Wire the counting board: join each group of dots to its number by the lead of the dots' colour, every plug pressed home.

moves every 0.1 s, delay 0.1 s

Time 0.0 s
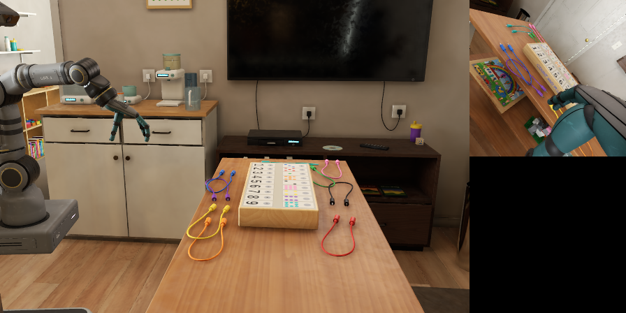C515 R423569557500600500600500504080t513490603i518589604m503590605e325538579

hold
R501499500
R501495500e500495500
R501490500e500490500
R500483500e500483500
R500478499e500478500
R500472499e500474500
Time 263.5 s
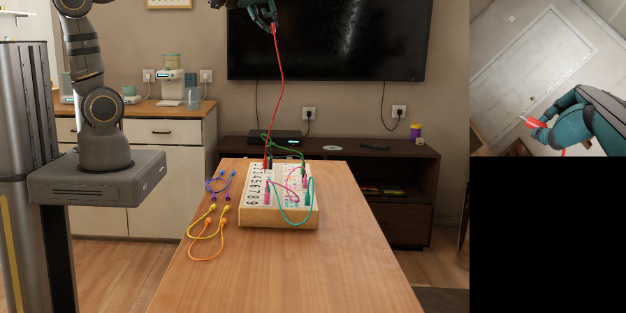C515 R524493554552585506585448511002t515528604i515548605m505538552e404477523

R494501496
R495512499496500499500t502515495i501485494
R498526503491500499500
R501543508486500498500
R505554513482500499500
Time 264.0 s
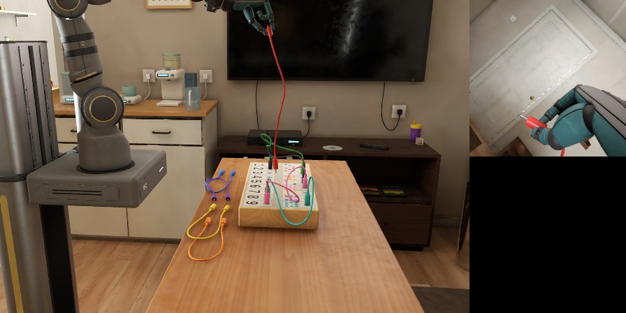C515 R521496554552585503584448512002t515528604i513548605m505538552e401478523

R510561518479500500500
R516563522477500503500
R522558526477500506500
R528552529477501509500
R531546531478502510500t499515495
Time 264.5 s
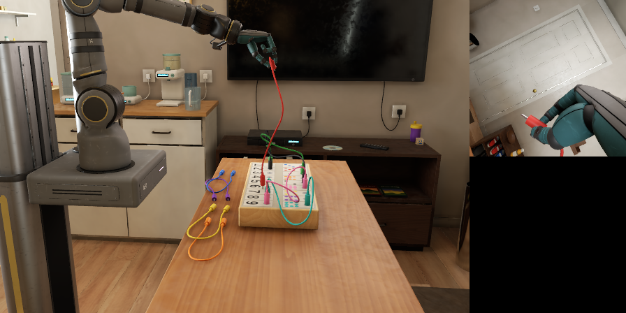C515 R525519560551584479585455526002t516528604i513548605m505538552e408477532

R533544533478503511500
R533545533478504510500t499518493i503482492
R532548533478505510500t500521492i504479491
R530554530479506509500t500524490i503476488e572539531
R528559528480506508500t503526488i502473486e563547537
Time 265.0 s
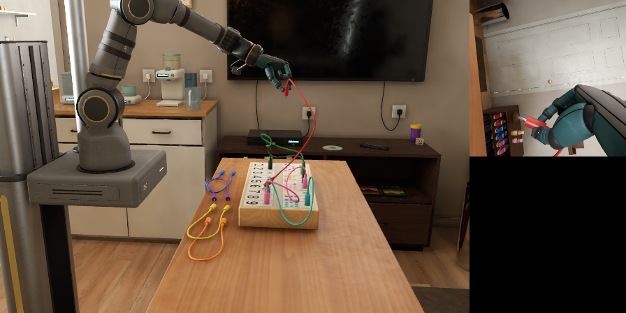C515 R538537572537579452592477533001t514529604i517548606m505538552e439482535

R526564526482506506500t504529486i505471484
R524566524483505505500t505530484i506470482
R522567522484505504500
R521566520486505504500
R517562517488504503500
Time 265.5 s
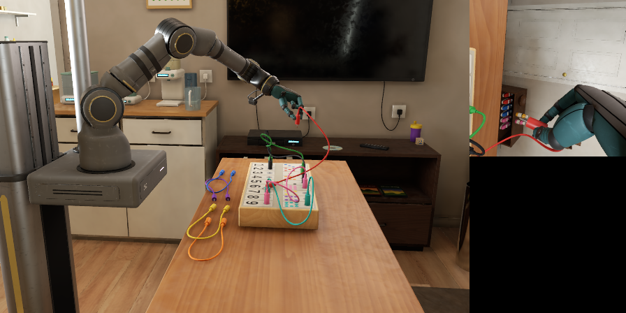C515 R548561582525567430596494528001t514529604i513548606m505538552e461503551

R514558513491503502500
R509551507494502501500
R505544503
R502536501
R501528500t503523490i505476488
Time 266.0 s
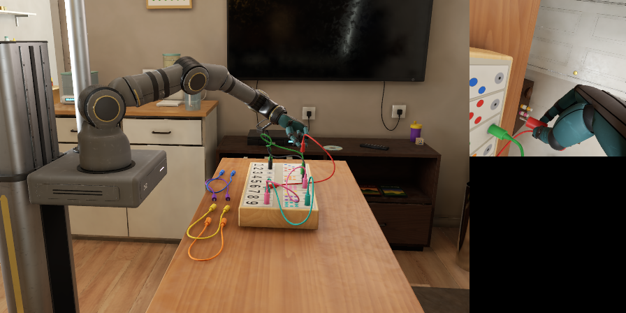C515 R553585587519559421597501523001t514530604i513548606m505538552e467529564

R500517499t501516495i503483493
R500509499t501513495i503485494
Rt501514495
hold
hold
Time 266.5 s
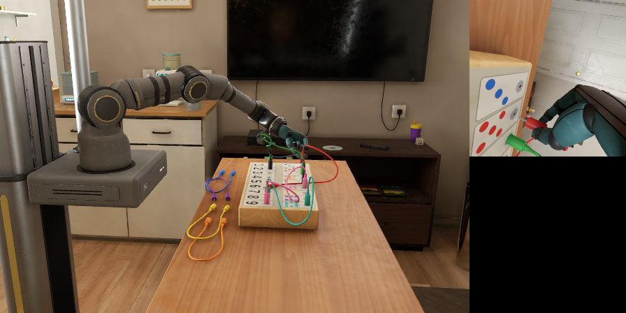C515 R553591587519559421597500524002t514528604i515548606m505538552e467532564

hold
hold
hold
R499498499
hold
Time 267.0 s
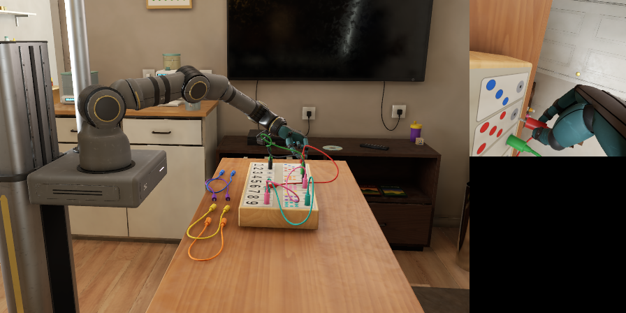C515 R553591588519559421597500524002t514528604i515548606m505538552e467532564

hold
hold
hold
R501501500
R501502500t503514495i501486494
R502503500
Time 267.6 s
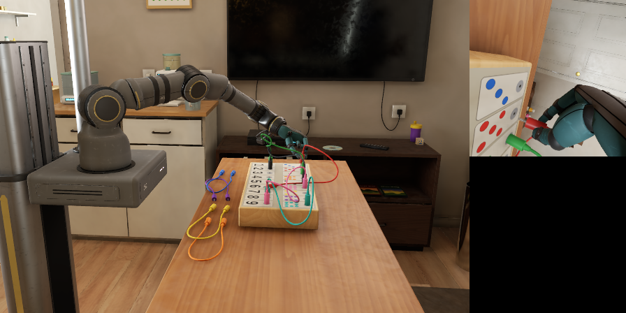C515 R553591587519559421597500524002t514528604i515548606m505538552e467532564

hold
R501502499t502513496
R501501499
hold
Ri500487495
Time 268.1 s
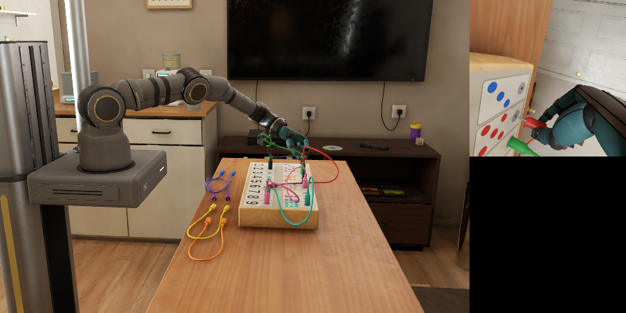C515 R553592588519559421597500524002t515528604i515548606m505538552e467534565

hold
hold
hold
hold
hold
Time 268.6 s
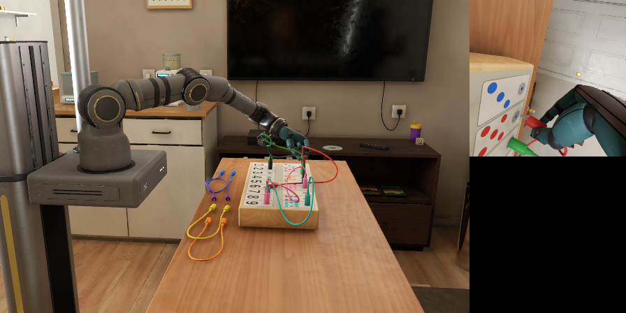C515 R553592588519559421597500524002t516528604i513548605m505538552e467534565

R499500499
hold
R498499499t499513495
hold
hold
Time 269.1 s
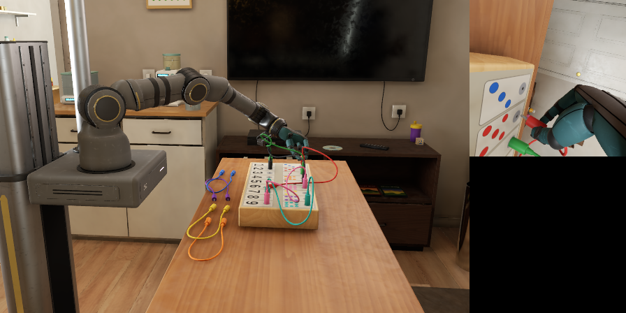C515 R553592588519559421597500524002t515528604i513548605m505538552e467534565

hold
hold
hold
R499500498
R498501498
R498503498
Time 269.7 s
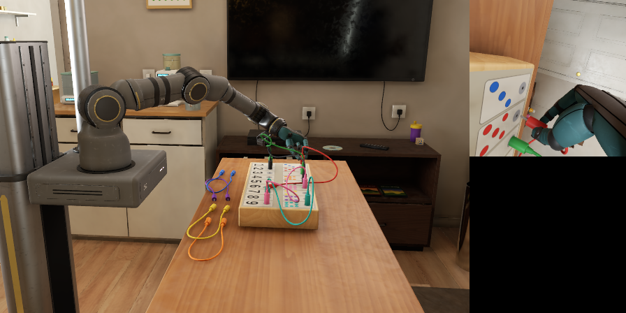C515 R553592588519559421597500524002t515528604i513548605m505538552e467533565

R499506499
R500508499
R500508499
R500505499
hold
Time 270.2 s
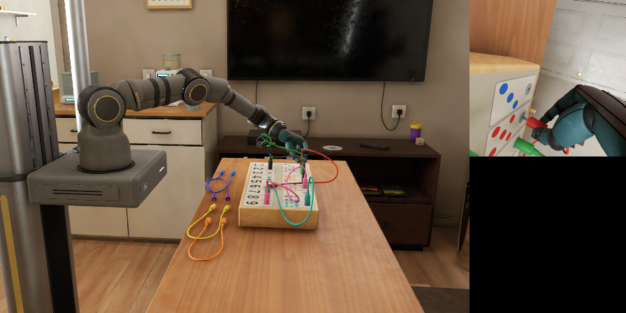C515 R553595587519559421597500524002t514528604i513548605m505538552e467534565

Rt500516495i503484494
Rt501518494i504481492
Rt501521492i504478490
Rt502523490i505476488
R500502499t503526488i506472485
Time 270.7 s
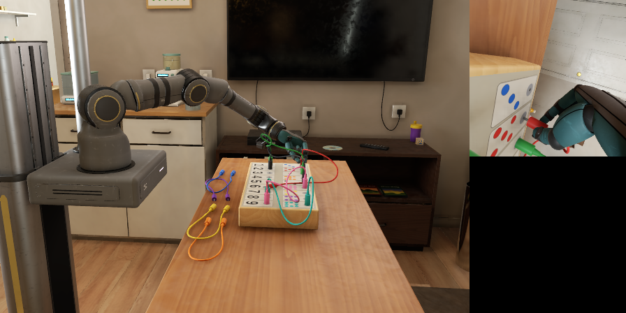C515 R553595588519559421597500524001t514529604i513549606m505538552e467535565

R501503500501500500500
R501504501503500501500
R501504500506500502500
R500503499509500503500
R500500498511500503500
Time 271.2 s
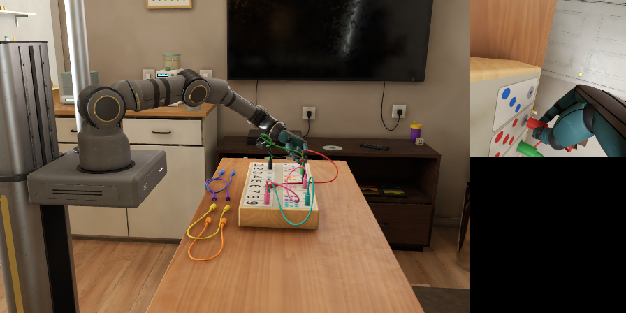C515 R553596588518563424597500524001t513529604i513548606m505538552e468534564

R500500498510500503500
R500500498507500502500
hold
hold
hold
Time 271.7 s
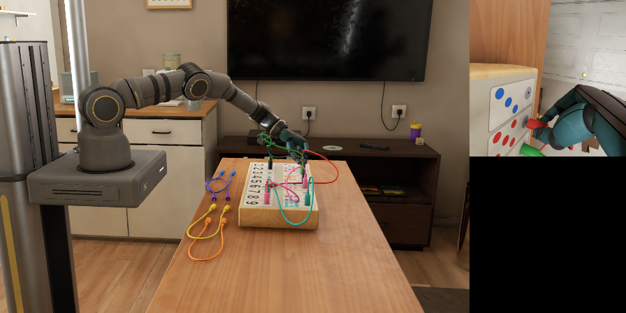C515 R553596588517569430597500524001t513529604i513548606m505538552e469530562

R499503500
R499505500
R499507500
R499508500
R499509500
R498510499
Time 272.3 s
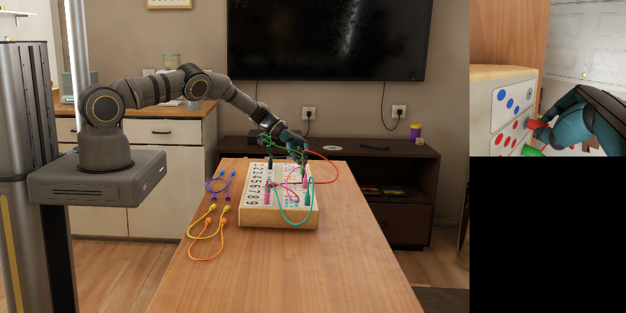C515 R553597588517569430597500524001t512530604i513549606m505538552e469531562

R498511499
R498510498
R499509498
hold
hold
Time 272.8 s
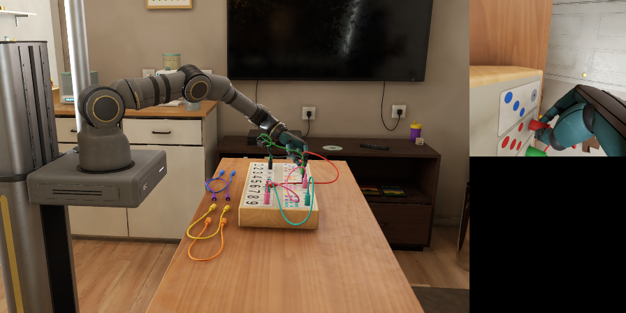C515 R553598588518569430597499524001t510530604i513549606m505538552e469532562

Rt508526488
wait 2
R499504498t504514495i502485494e503502497
R499501498t499500500i500499500
R499499498t500499500i500501500
R499498498t500498500i500501500
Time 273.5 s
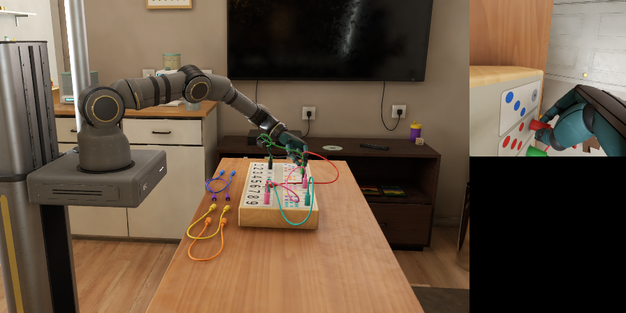C515 R553599588517569430597500524003t509529604i513551606m505538552e469532561

R499495498t501498500i500501499
R499494500t501497500i500501499
R498489506501500500500t501492500i500508499m500499504
R497484512502500500500t502493500i500509499
R497478512508500502500i500506500m500499507
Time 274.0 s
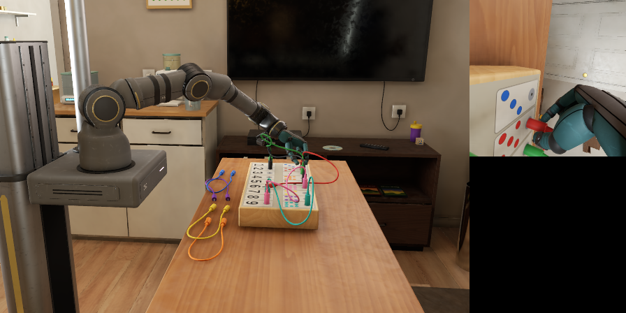C515 R552596589517570430597500524011t511523604i513556605m505537554e469530561

R498476508513500503500i500501500m500500505
R500476502518500504500m500500505
R500477499521500505500
R500478497523500506500
R500478496524500506500
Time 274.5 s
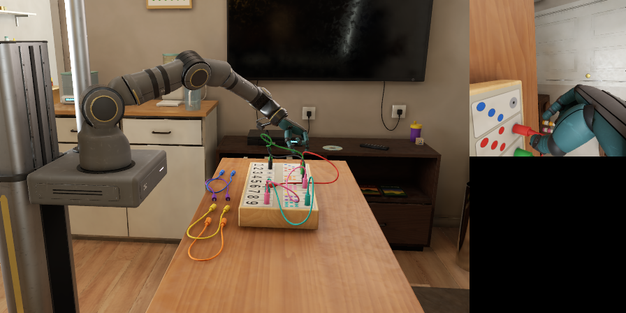C515 R551588592513583445597500524015t512520604i513560605m505536562e469522557

R501477495523500506500m500500501
R501475495523500505500
R501470496521500505500
R501465496519500504500e498482470
R501463496517500504500
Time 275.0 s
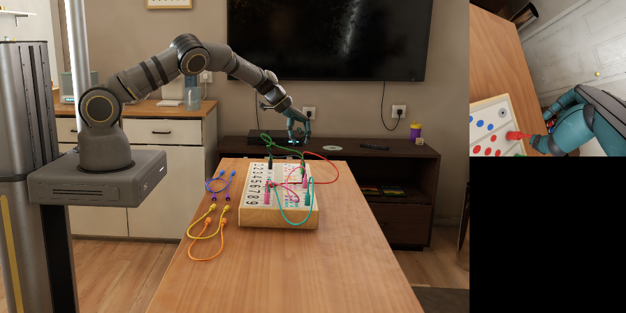C515 R552579592507596473597500524015t512520604i513559605m505536562e469511544

R500466497514500504500
R500476497510500503500
R500487498
hold
hold
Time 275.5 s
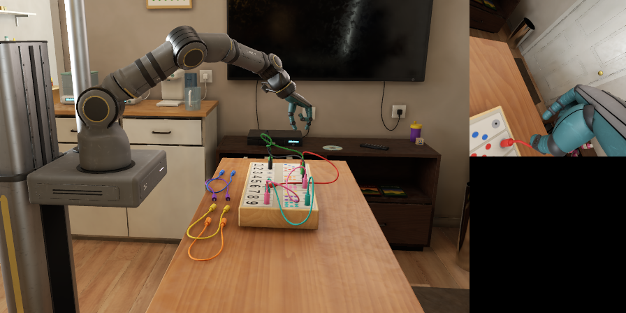C515 R551569592503599488597500524015t512520604i513559605m505536562e468506536

R500499499
hold
R498499492499503500500
R496499478498507499500
R493499461497512499500
R490498447496516499500
R487497438496519500500
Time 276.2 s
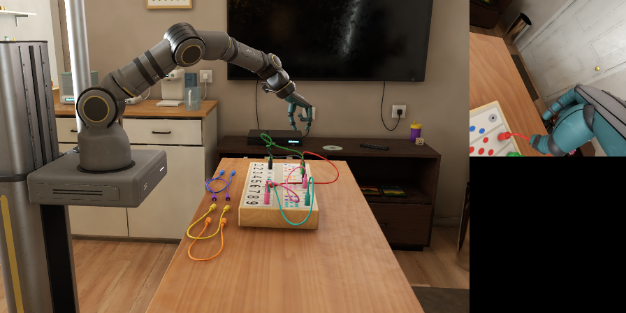C515 R551568587503599487598500518015t512520604i513559605m505536562e467504534

R487497433495521500500
R486497431495522501500e481480483
R487498430495522501500e483483484
R487498430495522501500e484486485
R487498430495522501500e485487487
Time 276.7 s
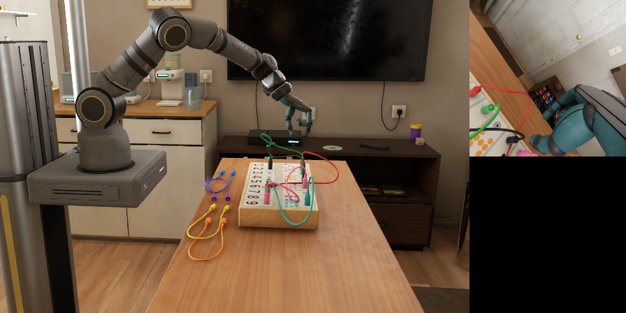C515 R545567558498598480599500488015t512520604i513559605m505536562e457493526

R486498430495522502500e487490488
R486497431495522502500
R487498430495522503500
R487497431495522503500
R487498430495522503500
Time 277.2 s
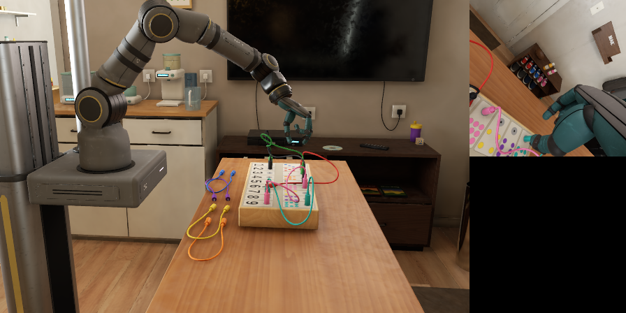C515 R540567533490597476592500462015t512520604i513559605m505536562e453490523

R487497431495522503500
R488498433496521503500
R489498437496520503500
R490499444497518503500
R491498450497516502500e503505487
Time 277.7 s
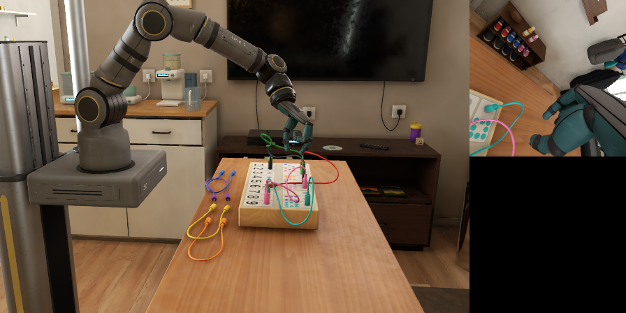C515 R535566506479595475577501436015t512520604i513559605m505536562e452490519

R492498458497513502500
R494498465498510502500
R495499475498507502500
R498499485499504501500
R499500494
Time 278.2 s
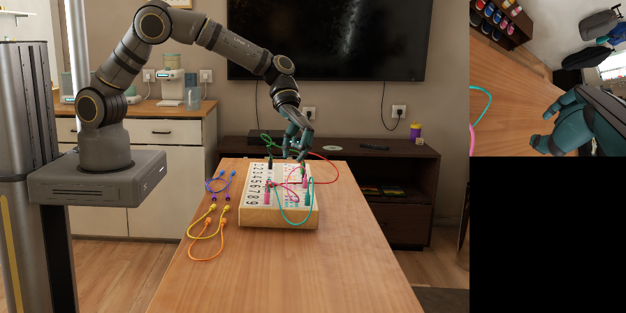C515 R532565490472593477564500423015t512520604i513559605m505536562e453492514

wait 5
R500500500
hold
hold
R500500500 B500502500
B500509500
